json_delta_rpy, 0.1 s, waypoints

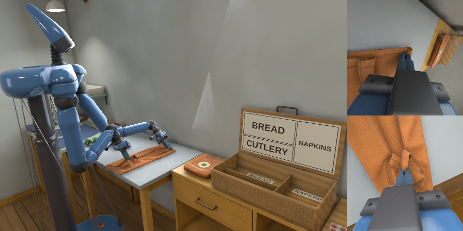R 346 3 847, 35 -12 -93, 35 -90 25, 4. L 655 116 827, 46 -55 -70, 33 -62 71, 3. Base. Camera 363 -1556 1547, 19 94 -27, 97 -22 -7

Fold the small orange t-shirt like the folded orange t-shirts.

{"right": {"position": {"x": -4.2, "y": 7.4, "z": -11.2}, "rotation": {"roll": 0.5, "pitch": 0.7, "yaw": -0.9}, "grip": 0.03}, "left": {"position": {"x": -0.2, "y": 0.3, "z": -1.5}, "rotation": {"roll": 0.5, "pitch": 0.3, "yaw": 0.5}, "grip": 0.01}, "base": {"forward": -0.2, "left": 0.0, "turn_left": 0.0}}
